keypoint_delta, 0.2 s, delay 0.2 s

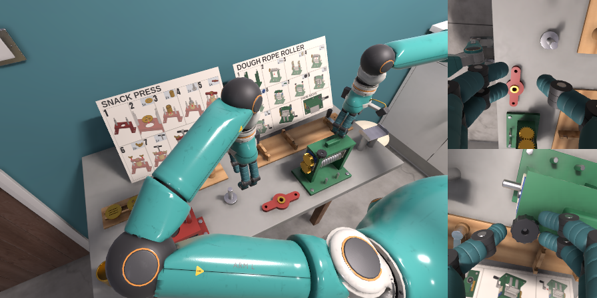R 356 559 556, -1 100 1, -75 0 -67, 31, tips 0 -24 146, 12 24 147, -12 24 147. L 19 504 351, 0 100 -1, -42 1 91, 28, tips 0 23 145, 12 -22 147, -12 -22 147. Base. Camera 726, -4 75 66, 100 5 0

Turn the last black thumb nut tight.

R498501501459499520542500477t500500500i500500500m500500500 L500500500498501505502501496t500501500i500500500m500499500 B500500500
